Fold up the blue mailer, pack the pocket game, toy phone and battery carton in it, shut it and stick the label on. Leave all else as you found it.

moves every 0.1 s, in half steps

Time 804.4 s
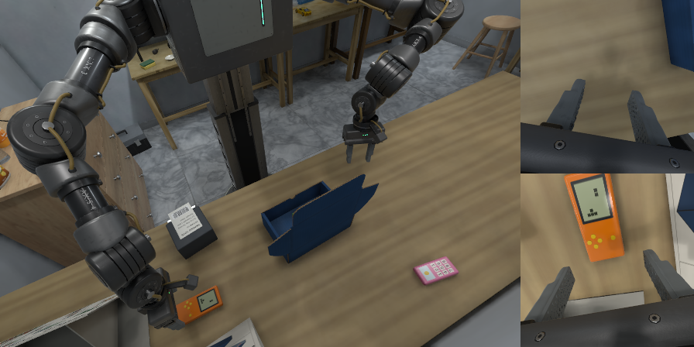C549 R427672289500600501543501410080e401564331 L563662394500599485400501502051e609576440

hold
hold
R519522511
R539542525
R550554531
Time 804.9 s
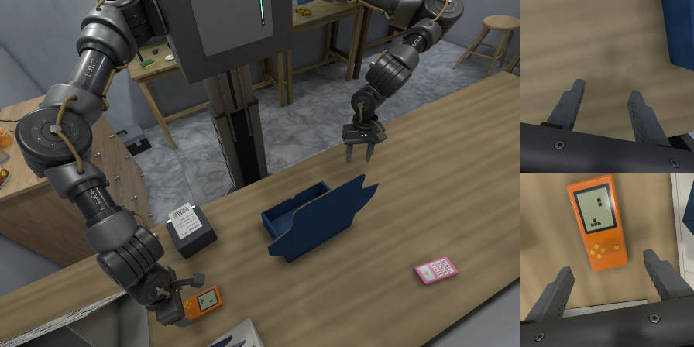C549 R430676292500600500543501410080e404567332 L563661394500599485400501502051e609576440

R545556526
R529558518
R514554511
R507538503
R502522501
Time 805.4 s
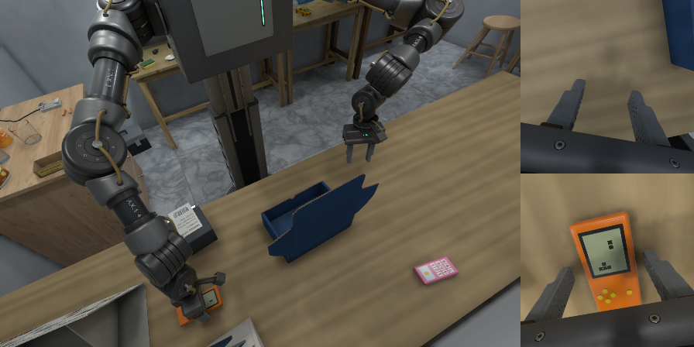C549 R437689296500600501543501410080e412578334 L563662394500599485400501502051e609576440

hold
hold
hold
R500500500498500499466
hold
